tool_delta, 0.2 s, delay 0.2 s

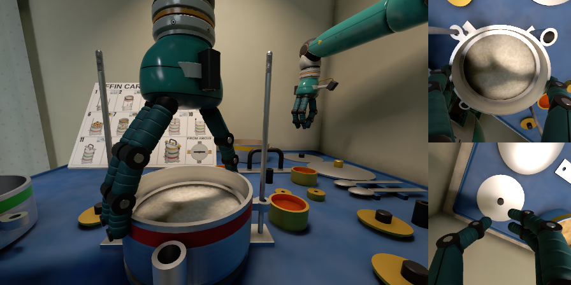R 317 21 547, 0 100 1, -84 0 -54, 24, tips 0 -21 146, 12 20 147, -12 20 147. L -28 77 169, 1 100 0, 70 -1 71, 126, tips 0 78 144, 12 -75 146, -12 -75 146. Base. Head -22 9. Camera 150, 0 16 99, 100 0 0

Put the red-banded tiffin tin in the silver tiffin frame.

R500500515500500500499t500500500i500500499m500500499 L500500501500500500495t500475507i500521506m500520506 B500500500
